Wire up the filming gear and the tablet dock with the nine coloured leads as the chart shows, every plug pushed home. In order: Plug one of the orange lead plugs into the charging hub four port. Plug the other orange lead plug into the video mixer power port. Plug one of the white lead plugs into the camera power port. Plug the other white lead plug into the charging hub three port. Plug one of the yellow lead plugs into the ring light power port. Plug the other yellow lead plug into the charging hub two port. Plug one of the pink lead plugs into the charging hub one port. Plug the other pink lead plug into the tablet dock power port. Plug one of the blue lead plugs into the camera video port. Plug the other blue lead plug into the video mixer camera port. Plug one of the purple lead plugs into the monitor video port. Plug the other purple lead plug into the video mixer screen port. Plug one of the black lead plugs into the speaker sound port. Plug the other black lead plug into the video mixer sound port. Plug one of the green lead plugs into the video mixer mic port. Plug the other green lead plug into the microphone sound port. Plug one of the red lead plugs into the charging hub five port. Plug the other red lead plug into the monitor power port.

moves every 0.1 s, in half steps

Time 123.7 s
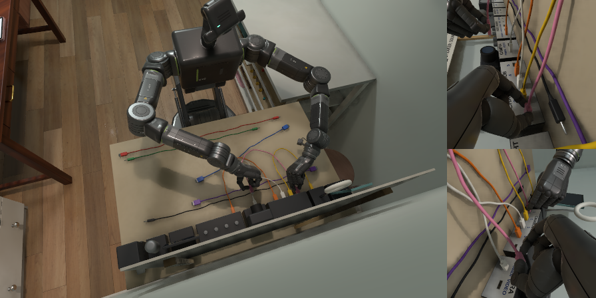C566 R536732310521575437595500531003t517533607i518557608m507545563r490543556l478542550e433687361 L586742314515562423596509526002t517466624i517441626m506454563r490457556l478458551e616710432

L508498490502504500500
L510496490502506500500
L510496492502508500500
L506498492502508500500
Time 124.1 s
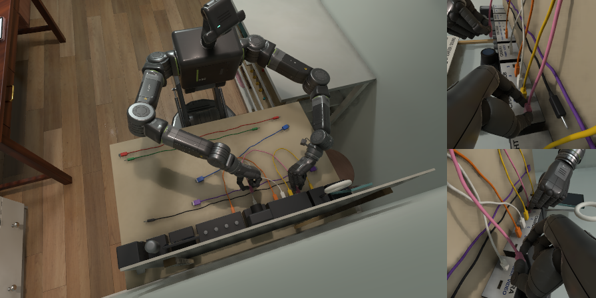C566 R536732310521575437595500531003t517533607i518557608m507545563r490543556l478542550e433687361 L587742314510564424597509521003t517466624i517441626m506454563r490457556l478458551e615711430

L504498494500502500500
L504498494498498498500
L504498494496500498500
L506498492496504498500
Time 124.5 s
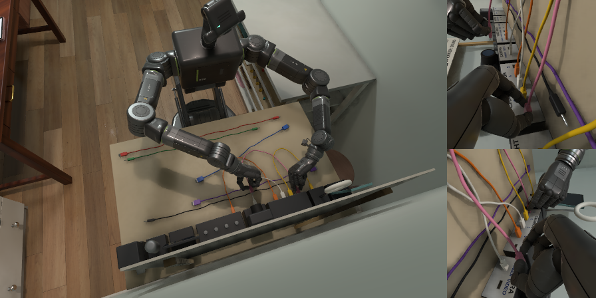C566 R536732310521575437595500531003t517533607i518557608m507545563r490543556l478542550e433687361 L587742314509563423598509519002t517466624i516441626m506454563r490457556l478458551e615711430

L508498492498506500500
L508498492502504500500
L506498490506500500500
L504496490504494500500
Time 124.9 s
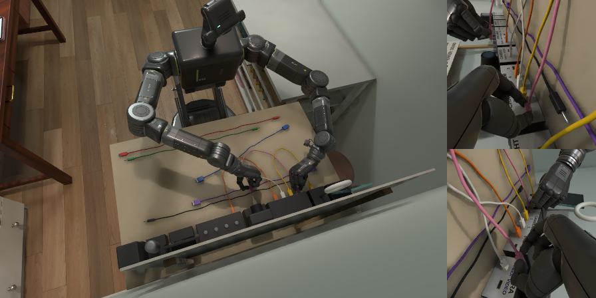C566 R536732310521575437595500531003t517533607i518557608m507545563r490543556l478542550e433687361 L587742313507565425598509517002t517465624i516441626m506454563r490457556l478458551e614712428

L502498490500488500500
L502498490498490498500
L504498492496496498500
L506500492494500498500
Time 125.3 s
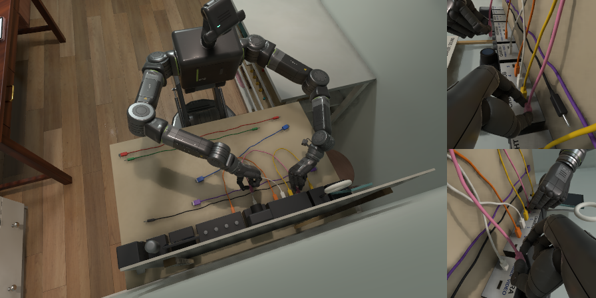C566 R536732310521575437595500531003t517533607i518557608m507545563r490543556l478542550e433687361 L587742313510565425597509521002t517465624i517441626m506454563r490457556l478458551e614711429

hold
L506498490498500500500
L506498490
hold
